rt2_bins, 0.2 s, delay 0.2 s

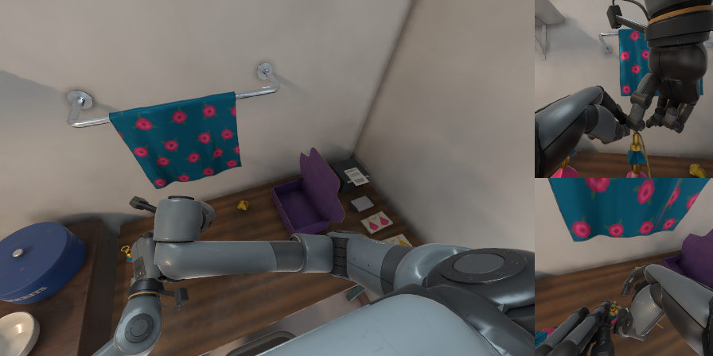R 452 79 976, 5 42 -91, 73 -64 -25, 13, tips 17 26 107, 26 67 109, 6 44 75, -13 40 67. L 453 117 981, 70 -46 -54, -71 -38 -60, 0, tips 14 -41 123, 24 -48 124, 6 -45 63, -14 -42 57. Base. Camera 124 -26 1492, 62 -22 -75, -33 -94 0

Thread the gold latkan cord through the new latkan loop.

0 122 118 133 128 128 128 219 128 128 128 128 128 128 128 128 128 128 128 128 128 137 129 128 128 128 255 128 128 128 128 128 128 128 128 128 128 128 128 128 128 128
